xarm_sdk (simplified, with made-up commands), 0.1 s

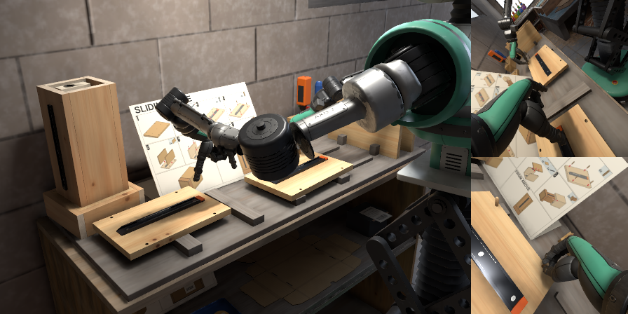R 506 -120 905, -4 0 -100, 95 31 -4, 0, tips 15 39 124, 24 54 125, 6 50 125, -10 42 60, -22 40 55. L 472 300 971, 0 0 -100, 16 99 0, 72, tips 15 13 123, 15 -106 124, 6 -44 74, -10 -40 66, -21 -39 59. Base. Camera -309 1041 1454, 64 -67 -38, -73 -68 -3
right.set_servo_cartesian([505.8, -120.0, 904.5, -177.7, -0.7, 108.0])
right.set_gripper_position(0)
right.move_thumb(14.7, 39.4, 124.4)
right.move_index(23.7, 53.5, 125.5)
right.move_middle(6.3, 50.2, 124.8)
right.move_ring(-9.9, 41.7, 60.2)
right.move_little(-21.8, 40.3, 54.7)
left.set_servo_cartesian([471.5, 299.6, 971.5, -179.9, 0.2, 170.7])
left.set_gripper_position(639)
left.move_thumb(14.7, 12.5, 122.7)
left.move_index(15.1, -105.7, 123.7)
left.move_middle(6.3, -43.5, 74.4)
left.move_ring(-9.9, -40.0, 66.0)
left.move_little(-21.5, -38.7, 59.5)
base.move(0.0, 0.0, 0.0)

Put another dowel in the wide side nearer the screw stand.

right.set_servo_cartesian([505.9, -120.0, 904.2, -177.6, -0.7, 108.0])
right.set_gripper_position(4)
right.move_thumb(15.7, 39.3, 123.4)
right.move_index(23.7, 55.5, 124.5)
right.move_middle(6.3, 54.2, 124.8)
right.move_ring(-9.9, 41.7, 62.2)
right.move_little(-20.8, 40.3, 55.7)
left.set_servo_cartesian([471.9, 299.5, 971.3, -179.9, 0.2, 170.7])
left.set_gripper_position(640)
left.move_thumb(14.8, 12.7, 122.7)
left.move_index(15.1, -105.9, 123.7)
left.move_middle(6.3, -43.4, 73.6)
left.move_little(-21.2, -38.6, 59.4)
base.move(0.2, -0.1, 0.0)
